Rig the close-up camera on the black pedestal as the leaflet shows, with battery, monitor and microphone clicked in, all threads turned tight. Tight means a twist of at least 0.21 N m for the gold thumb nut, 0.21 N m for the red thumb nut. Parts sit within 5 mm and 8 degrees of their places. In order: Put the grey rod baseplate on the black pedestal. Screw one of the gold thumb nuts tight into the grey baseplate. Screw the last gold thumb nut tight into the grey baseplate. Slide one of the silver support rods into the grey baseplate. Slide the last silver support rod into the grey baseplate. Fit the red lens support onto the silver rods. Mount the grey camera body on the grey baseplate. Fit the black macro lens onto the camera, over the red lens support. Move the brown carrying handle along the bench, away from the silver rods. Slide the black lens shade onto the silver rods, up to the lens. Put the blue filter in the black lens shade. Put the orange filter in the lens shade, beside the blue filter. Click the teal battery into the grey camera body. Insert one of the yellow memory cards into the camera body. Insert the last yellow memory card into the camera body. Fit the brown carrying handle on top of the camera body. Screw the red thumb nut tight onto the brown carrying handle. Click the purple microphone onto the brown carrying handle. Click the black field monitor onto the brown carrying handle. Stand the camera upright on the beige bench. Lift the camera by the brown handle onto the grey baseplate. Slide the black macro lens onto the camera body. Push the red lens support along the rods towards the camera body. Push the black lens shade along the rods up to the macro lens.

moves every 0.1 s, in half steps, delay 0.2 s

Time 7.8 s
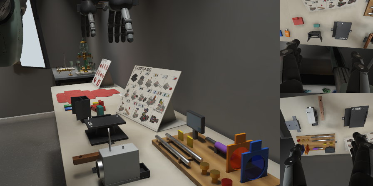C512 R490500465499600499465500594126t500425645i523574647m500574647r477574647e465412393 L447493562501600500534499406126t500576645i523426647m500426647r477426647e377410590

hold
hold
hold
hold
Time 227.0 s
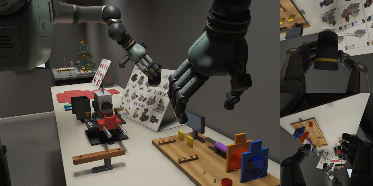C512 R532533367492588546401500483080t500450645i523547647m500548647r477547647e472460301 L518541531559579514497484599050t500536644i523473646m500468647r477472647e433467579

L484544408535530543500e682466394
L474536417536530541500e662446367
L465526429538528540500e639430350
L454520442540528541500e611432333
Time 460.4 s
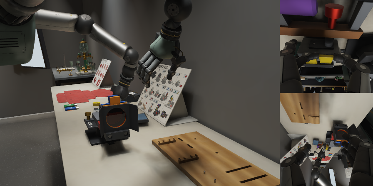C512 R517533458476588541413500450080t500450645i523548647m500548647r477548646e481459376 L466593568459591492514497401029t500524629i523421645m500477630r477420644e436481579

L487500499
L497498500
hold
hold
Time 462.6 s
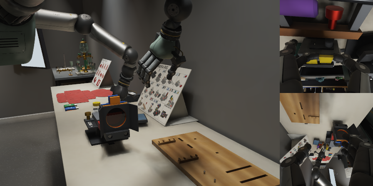C512 R517533458476588541413500450080t500450645i523548647m500548647r477548646e481459376 L466593568460591491513496401027t500523629i523421645m500478629r477421644e435480580

hold
hold
hold
hold
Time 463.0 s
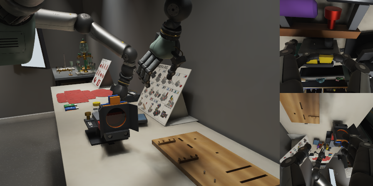C512 R517533458476588541413500450080t500450645i523548647m500548647r477548646e481459376 L466592568461592491512495401027t500523629i523421645m500478629r477421644e435480581

hold
L497500500
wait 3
Lt500489495i500501500m500518492
Lt500491496m500514494
Lt500493497m500511496
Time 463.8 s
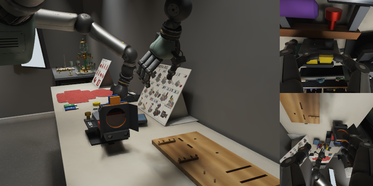C512 R517533458476588541413500450080t500450645i523548647m500548647r477548646e481459376 L466593568461592491512495401027t500523629i523422645m500478629r477421644e435480580

Lt500494498m500510497
L497498500t500495498m500508497
L498498499500500503500t500496498m500508497
L497498500500500506500t500497499m500507497
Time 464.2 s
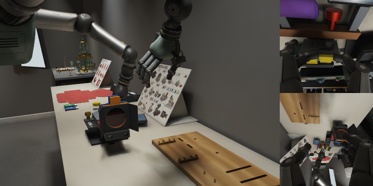C512 R517533458476588541413500450080t500450645i523548647m500548647r477548646e481459376 L467593568461592491512495401029t500523629i523423645m500477631r477421644e435480580

L496498499501500508500i500499500r500501501
L496500499499500510500i500498499m500506497r500499500
L496498499499500510500i500497499r500498499
L496498502499500510500t500497499i500496498m500505498r500497499e519514450
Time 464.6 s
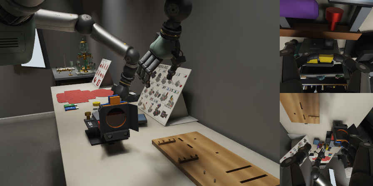C512 R517533458476588541413500450080t500450645i523548647m500548647r477548646e481459376 L466593567455589491513496401029t500524629i523422645m500477631r477421644e438483574

L497498503499500510500i500496498r500497498
L497498503501500508500i500497498r500497498e514544438
L495496496501500508500i500497498r500497499e507564429
L492496493499500504500r500497499e505552449
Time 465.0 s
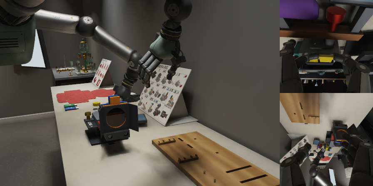C512 R517533458476588541413500450080t500450645i523548647m500548647r477548646e481459376 L467593568449585491513497401030t500524629i523418643m500477630r477418643e441488564

Li500498499r500498499e501520480
Li500498499
L489496501502500501500r500499499
hold
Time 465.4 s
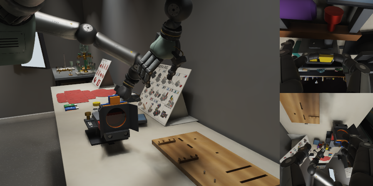C512 R517533458476588541413500450080t500450645i523548647m500548647r477548646e481459376 L467592567447584490513497401030t500524629i523415641m500477630r477415642e441494558

L490494499
hold
hold
hold
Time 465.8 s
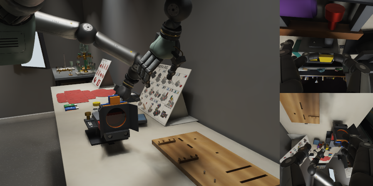C512 R517533458476588541413500450080t500450645i523548647m500548647r477548646e481459376 L466592567446584491513497401030t500524629i523415641m500477630r477414641e441493559

L493498499
hold
hold
L493500499
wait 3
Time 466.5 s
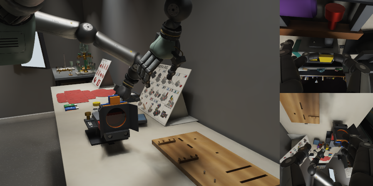C512 R517533458476588541413500450080t500450645i523548647m500548647r477548646e481459376 L466592567446584491513497401030t500524629i523415641m500477630r477414641e441493559

L492496501
L490498499498502499500
L489498501500504497500
L489498501501502496500e494478534
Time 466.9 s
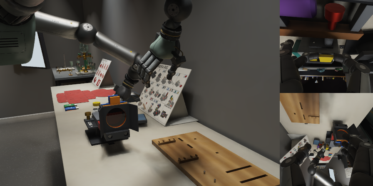C512 R517533458476588541413500450080t500450645i523548647m500548647r477548646e481459376 L466592567446584491513497401030t500524629i523415641m500477630r477414641e441492560

L489496501500500494500
L490496499500500494500
L493498499500500494500
L494498500501500496500e498486511
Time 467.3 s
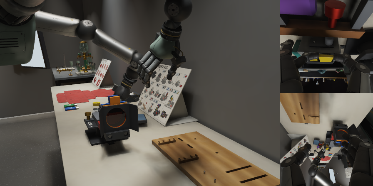C512 R517533458476588541413500450080t500450645i523548647m500548647r477548646e481459376 L465592567449586491511497401030t500524629i523415641m500477630r477414641e439488569

L494498500501500496500e496484510
L494498500500500494500e495484514
L493498502500500494500e494488516
L493498502501500496500e498490509
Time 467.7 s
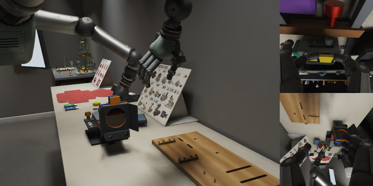C512 R517533458476588541413500450080t500450645i523548647m500548647r477548646e481459376 L465592567452587492511497401030t500524629i523415641m500477630r477414641e438484574

L494498500501500496500e496492507
L493498499e496496505
L493498499
L492498501
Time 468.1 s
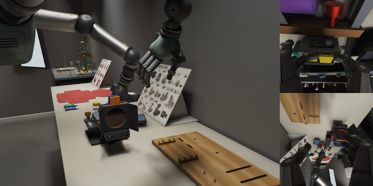C512 R517533458476588541413500450080t500450645i523548647m500548647r477548646e481459376 L464592567455589493511497401030t500524629i523415641m500477630r477414641e437481577

hold
L497498500
L497498500
hold
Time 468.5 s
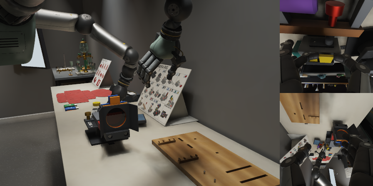C512 R517533458476588541413500450080t500450645i523548647m500548647r477548646e481459376 L464592567455589493511497401030t500524629i523415641m500477630r477414641e437481577

hold
hold
hold
hold
hold
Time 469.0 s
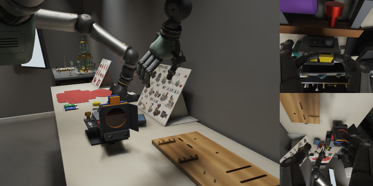C512 R517533458476588541413500450080t500450645i523548647m500548647r477548646e481459376 L464592567455589492511497401030t500524629i523415641m500477630r477414641e437481577

L498498499498500499500
L498498496
L498500496498502499500
hold
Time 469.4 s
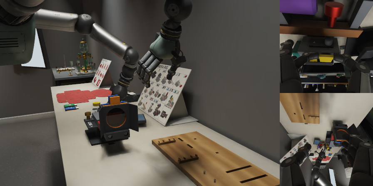C512 R517533458476588541413500450080t500450645i523548647m500548647r477548646e481459376 L464592567456589492511496401030t500524629i523415641m500477630r477414641e437481577

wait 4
L496496502
hold
hold
hold
